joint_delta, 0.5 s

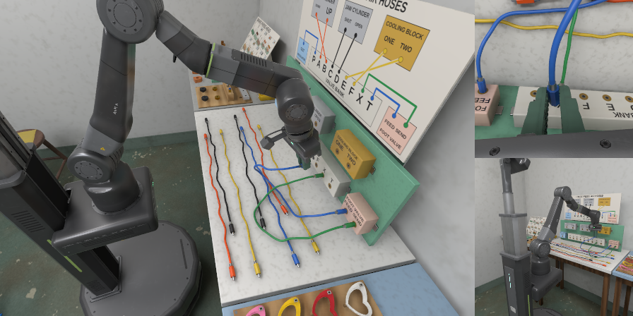R joints 18 36 72 8 54 -25, 625 -223 956, 32 2 -95, -6 100 0, 12. Torso joints 380. Base. Camera 278 -635 1439, 24 70 -68, 94 -33 0

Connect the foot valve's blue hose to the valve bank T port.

R510584521503316578488
